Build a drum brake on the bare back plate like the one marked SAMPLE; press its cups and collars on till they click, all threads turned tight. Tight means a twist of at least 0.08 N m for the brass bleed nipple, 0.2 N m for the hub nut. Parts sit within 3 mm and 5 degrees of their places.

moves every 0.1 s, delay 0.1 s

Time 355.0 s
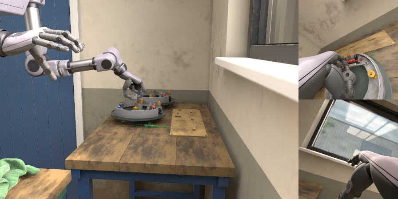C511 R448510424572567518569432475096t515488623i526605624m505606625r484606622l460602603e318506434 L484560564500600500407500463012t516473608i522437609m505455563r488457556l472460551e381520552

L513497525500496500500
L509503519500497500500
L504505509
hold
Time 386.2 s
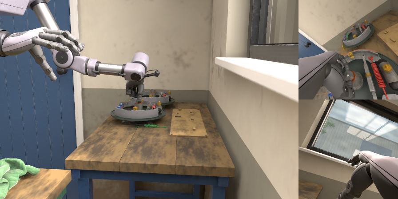C511 R448510424572567518569432475096t515488623i526605624m505606625r484606622l460602603e318506434 L488566572499600500525500403014t516474608i523433609m505457574r489460566l473462559e413511544

Lt502484494i499516492m500500497r500500497l500500497
Lt502485494i499515492m500500497r500500497
L499500500500501500500t501490497i499511495m500500497l500500498
L500501500500517500500t501495498i500507497m500500497r500500497l500500498
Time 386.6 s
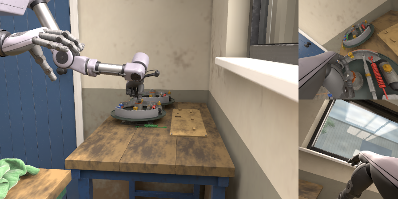C511 R448510424572567518569432475096t515488623i526605624m505606625r484606622l460602603e318506434 L488566572499600500525500403013t516473608i523434609m505457569r489460561l473462556e413511544

L500501500500537500500m500500497l500500498
L499501501500549500500t501494498i499508497m500500497r500499497l500499498
L500501501500552500500t501491497i499510496m500500497l500499498
L500501501500553500500t501489496i499511494r500499498l500499498
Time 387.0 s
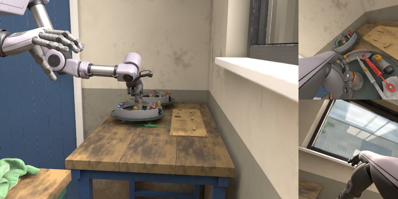C511 R448510424572567518569432475096t515488623i526605624m505606625r484606622l460602603e318506434 L488566573498600501474500403013t516474608i523435609m505457565r488459558l473462553e398517546

L501501501499553499500t502487495i499513493m500499498r500499499l500499498
L501500501499554499500t503485494i499515492r500499499
L501500501500552499500t503483493i499516491m500499499r500499499l500499499
L501500501500552499500
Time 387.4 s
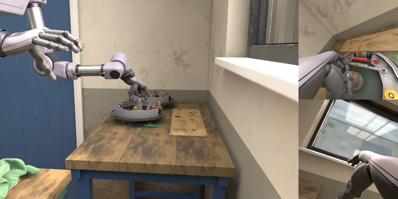C511 R448510424572567518569432475096t515488623i526605624m505606625r484606622l460602603e317506434 L488566573499600501415500447014t515474608i523435609m505456563r488458556l472460551e385520557

L502500501500553500500
L502500500500553500500
L502500500499553500500
L502500500499553500500
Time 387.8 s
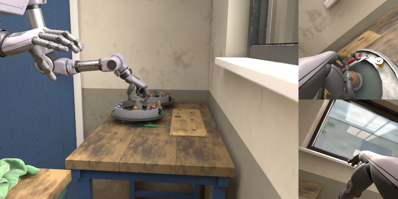C511 R448510424572567519569432475096t515488623i526605624m505606625r484606622l460602603e317506434 L488566572500600502402499519014t514474608i523435609m505455563r488457556l472460551e385516576

L502500500499551500500
L503500499499544499500
L503500499499535499500
L503500499499530500500
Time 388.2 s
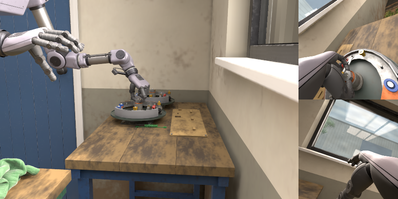C511 R448510424572567518569432475096t515488623i526605624m505606625r484606622l460602603e318506434 L488566572501600502430499571014t515474608i523435609m505455563r488457556l472460551e393512585

L503500499499528500500
L502500499499528500500
L502500498499528500500
L502500498500527501500
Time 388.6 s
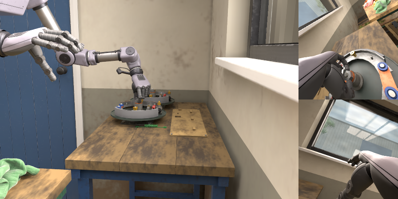C511 R448510424572567518569432475096t515488623i526605624m505606625r484606622l460602603e318506435 L488566572502600500470500595014t515474608i523435609m505455563r488457556l472460551e406508585

L502500498500527500500
L502500498500528500500
L502500498499528500500
L502500497500528501500
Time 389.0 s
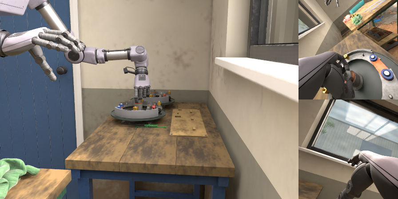C511 R448510424572567518569432475096t515488623i526605624m505606625r484606622l460602603e318506435 L488566572502600500503500600014t515474608i523435609m505455563r488457556l472460551e414506582

L502500497500527501500
L502499497500528500500
L501499497500528500500
L501500497500528500500
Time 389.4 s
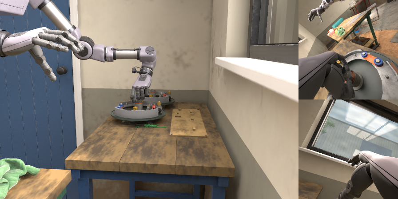C511 R448510425572567518569432475096t515488623i526605624m505606625r484606622l460602603e318506435 L488566572501600500541500591014t516474608i523435609m505455563r488457556l472460551e426501575

L501500497500527501500
L501499497500519501500
hold
hold
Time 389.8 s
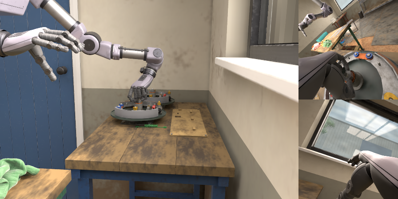C511 R448510424572567518569432475096t515488623i526605624m505606625r484606622l460602603e318506435 L488566572501600499571500571014t516474608i523435609m505455563r488457556l472460551e435495568

L500500499
hold
hold
hold
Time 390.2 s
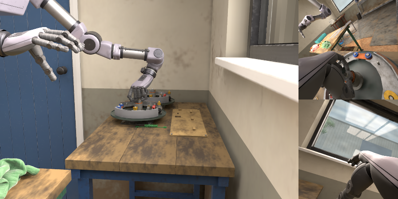C511 R448510424572567518569432475096t515488623i526605624m505606625r484606622l460602603e318506434 L488566572501600499571500571014t515474608i523435609m505455563r488457556l472460551e435496568

L500500499
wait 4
Lt502490497i499510496
Lt500499500i500501500
Lt500501500i500499500
hold
Lt500501500i500499500
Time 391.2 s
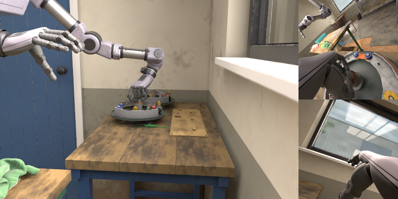C511 R448510424572567518569432475096t515488623i526605624m505606625r484606622l460602603e318506434 L488566572501600499571500571015t515475608i523434609m505455563r488457556l472460551e435495568

Lt500502500i500499500
L500500500t500504500i501496500
hold
Lm500500502r500501502l500501501
Lt500499500m500501506r500501505l500501504
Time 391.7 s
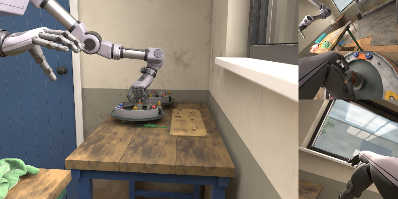C511 R448510424572567518569432475096t515488623i526605624m505606625r484606622l460602603e318506434 L488566572500600499571500571021t515479608i523430609m505455563r488458556l472460551e435495568

Lt500499500m500500506r500501505l501502505
Lm500500506r500501506l500502505
L501500500500490500500m500500505r500501505l500501504
L502500499500468499500m500501504r500501504l500500503
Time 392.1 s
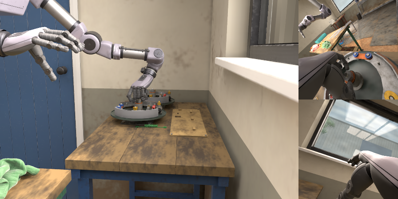C511 R448510424572567518569432475096t515488623i526605624m505606625r484606622l460602603e318506434 L488566572500600499570500571020t515478608i523430609m505456571r489459563l473463557e435495568

L501501500500449500500l500500502
L499501501499441500500m500500501
L500500501499441500500
L500499500499442499500m500500501
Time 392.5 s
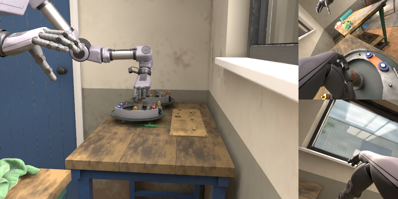C511 R448510424572567519569432475096t515488623i526605624m505606625r484606622l460602603e317506434 L489566572501600501498499600020t515478608i523430609m505457574r489460566l473463559e414506582

L500500501499440499500
L499500501499440499500
L499500501499441499500
L500500500500440498500
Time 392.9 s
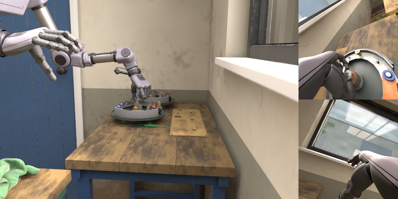C511 R448510424572567518569432475096t515488623i526605624m505606625r484606622l460602603e318506434 L489566573500600501431499572020t515478608i523430609m505457574r489460566l473463559e397511586

L499500500501441499500
L499500500501441499500
L499500501501442499500
L498500500501441499500
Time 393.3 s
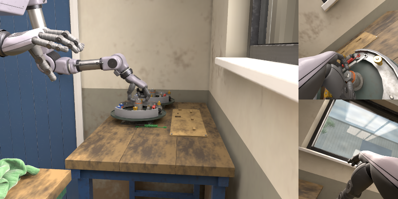C511 R448510424572567518569432475096t515488623i526605624m505606625r484606622l460602603e318506435 L488566573499600500401499487020t515478608i523430609m505457574r489460566l473463559e384519566

L499499499501441500500
L499500499501441500500
L499500499502440500500
L499500499502441501500
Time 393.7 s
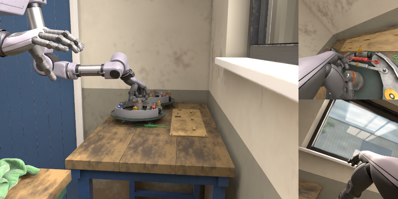C511 R448510424572567518569432475096t515488623i526605624m505606625r484606622l460602603e318506435 L488566573499600499443499418020t515478608i523430609m505457574r489460566l473463559e392519549

L499499498501441501500
L500499499501440501500
L500499499501451501500
L500498499501474501500
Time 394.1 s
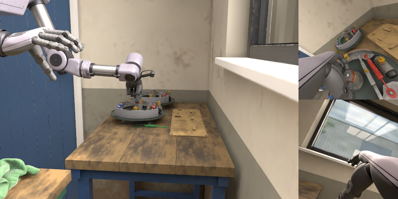C511 R448510424572567518569432475096t515488623i526605624m505606625r484606622l460602603e318506435 L488566572500600499518499402020t515478608i523430609m505457574r489460566l473463559e411512544

L498499500501491501500
L498501500
hold
Lt501497500i500503500
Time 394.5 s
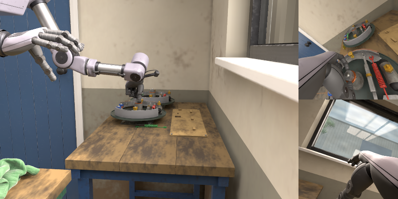C511 R448510424572567518569432475096t515488623i526605624m505606625r484606622l460602603e318506434 L487566572499600500526500403020t515478608i523430609m505457574r489460566l473463559e413511544

Lt500495500i499504500
L500501499i499504500
Li500504500
Lt501500499i500503499
Lt501492497i499509496m500500497r500500498l500500498
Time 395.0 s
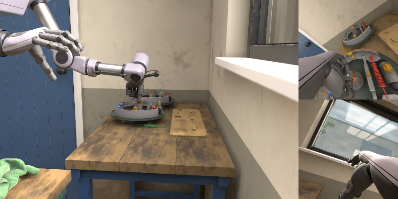C511 R448510424572567518569432475096t515488623i526605624m505606625r484606622l460602603e318506434 L487566572499600500526500403014t516474608i523434609m505457574r489460565l473463559e413511544

Lt502485494i499516492r500500497
Lt501487496i499513494m500500497r500500497l500500497
Lt501488496m500500497r500500497
Lt502487495i499514493m500500497r500500497l500500498
Lt502485494i499516491m500500497r500500497l500500498
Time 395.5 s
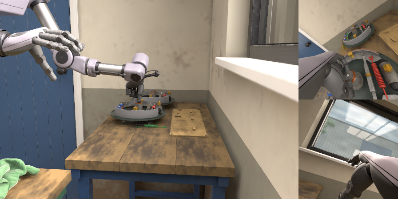C511 R448510424572567518569432475096t515488623i526605624m505606625r484606622l460602603e318506434 L487566572499600500526500403013t515473608i523434609m505457570r489460561l473463556e413511544

Lt502484494i499517491m500500497r500499497l500500498
L500500500500505500500m500500497r500499497l500499498
L500500500500516500500m500500497l500499498
L500500500500525500500
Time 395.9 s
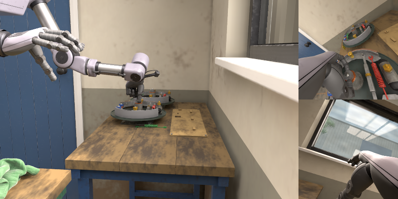C511 R448510424572567518569432475096t515488623i526605624m505606625r484606622l460602603e318506434 L488566572499600500521500402013t516473608i523434609m505457566r488459557l473462553e411512544

L500500500500527500500t501484493m500499498r500499499l500499498
L499501501500528500500t501481492i498519490
L498501501500529500500
L498500501500529500500
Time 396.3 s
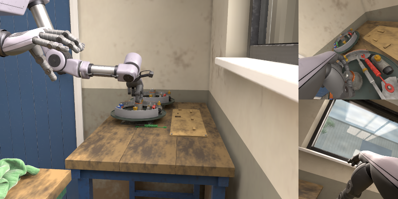C511 R448510424572567518569432475096t515488623i526605624m505606625r484606622l460602603e318506434 L488566572499600501483500401011t516472608i522436609m505456564r488458556l472461551e401516545

L499500501500528500500
L500500501500528500500
L500501501500529500500
L500500500500499500500
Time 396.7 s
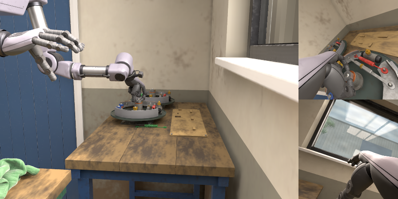C511 R448510424572567518569432475096t515488623i526605624m505606625r484606622l460602603e318506434 L488566573499600501446500416012t518472608i522436609m505456563r488458556l472461551e392519549

hold
hold
hold
hold
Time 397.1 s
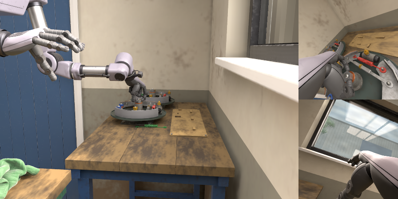C511 R448510424572567518569432475096t515488623i526605624m505606625r484606622l460602603e318506434 L488566572499600501451500413011t516472609i522436609m505456563r488458556l472461551e395518547

L498500501500508500500
L498500501500514500500
L498500501500512500500
Lm500499499r500499499l500499500
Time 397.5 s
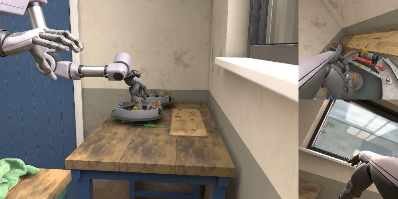C511 R448510424572567518569432475096t515488623i526605624m505606625r484606622l460602603e318506434 L488566572499600501443500418012t518472609i522436610m505456563r488458556l472461551e392518549

Lt499481490i499519489
hold
L499501501500502500500
L499501501500508500500
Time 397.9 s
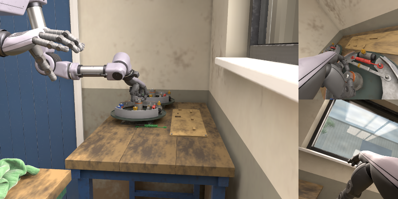C511 R448510424572567518569432475096t515488623i526605624m505606625r484606622l460602603e318506434 L488566572499600501440500420013t518473609i522436610m505455563r488457555l472460551e392519549

L499501501500514500500
L498501501500512500500
L497500503
hold
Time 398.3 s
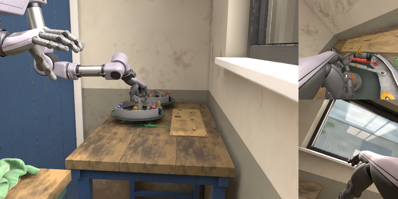C511 R448510424572567518569432475096t515488623i526605624m505606625r484606622l460602603e318506434 L489566571500600501429500430011t516472608i522438609m505455563r488457555l472460551e389519551

L497500505501500501500t501480491i499518490
hold
hold
hold
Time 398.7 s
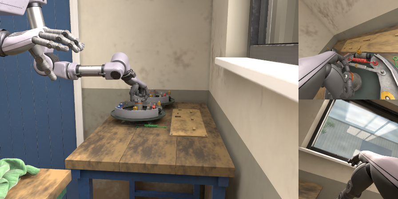C511 R448510424572567518569432476096t515488623i526605624m505606625r484606622l460602603e318506434 L489566571499600501428500430010t515472609i522438610m505455563r488457555l472460551e389519551

hold
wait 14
L499500502500500500500
hold
hold
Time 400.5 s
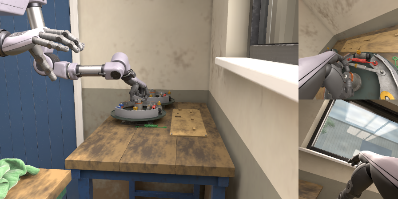C511 R448510424572567518569432476096t515488623i526605624m505606625r484606622l460602603e318506434 L489566571500600501428500430009t514471609i522439610m505455563r488457555l472460551e390519551

hold
hold
L499500501500500500500
hold
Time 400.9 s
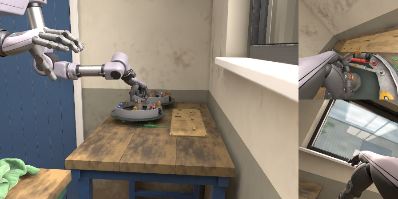C511 R448510424572567518569432475096t515488623i526605624m505606625r484606622l460602603e318506434 L489566571500600501428500431009t513470609i522439609m505455563r488457555l472460551e390519550

L499500502t504479489i499518489
hold
Lt504480490i499517490
Lt502490496i499508496
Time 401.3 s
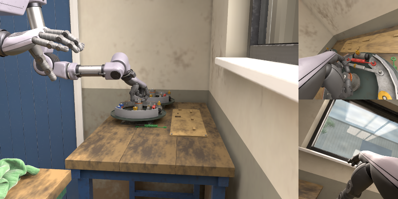C511 R448510424572567518569432475096t515488623i526605624m505606625r484606622l460602603e318506434 L489566570500600501428500431007t513469608i522440609m505455563r488457555l472460551e390519550

Lt501500500i500499500
Lt500501500
Lt500501500
Lt500501500i500499500
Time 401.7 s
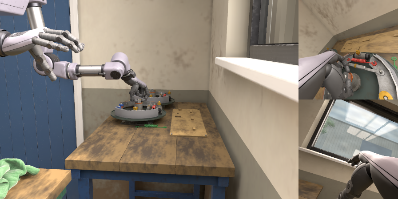C511 R448510424572567518569432475096t515488623i526605624m505606625r484606622l460602603e318506434 L489566571500600501428501431009t513471609i522439610m505455563r488457555l472460551e390519550

Lt500502499i500498499
Lt500506500i501494500m500500501r500501501l500500501
Lt501510501i501489500m500501505r500501505l500501504
Lt502506500i501492500m500502507r500502507l501502505
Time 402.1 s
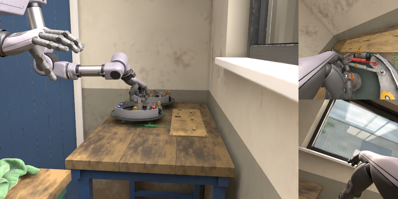C511 R448510424572567518569432475096t515488623i526605624m505606625r484606622l460602603e318506434 L489566571500600501428501431019t513477609i523432610m505455564r488458557l472460553e389519550

Lt502501499m500502508r500502507l501502506
Li500500501m500500506r500501505
Li500501501l500500503
Li500501500m500500502r500500502
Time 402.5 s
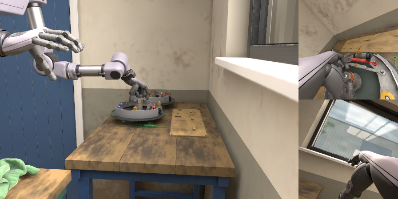C511 R448510424572567518569432475096t515488623i526605624m505606625r484606622l460602603e318506434 L489566571500600501428500431021t515478608i523429610m505456573r489460565l473462559e390519550

Lm500500501l500500501
L499500502500487501500m500500501
L497500504500468501500
L497500503500456501500
L498500501501451500500
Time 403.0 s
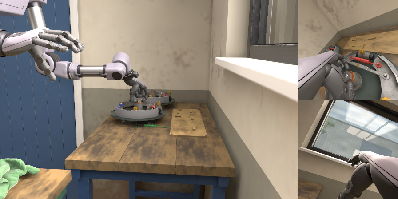C511 R448510424572567518569432475096t515488623i526605624m505606625r484606622l460602603e318506435 L488566572499600500450500413020t515478608i523429610m505456574r489460566l473462560e396518547

L499499499501451500500
L499499499501452501500
L499499499500462501500
L500499500500482501500
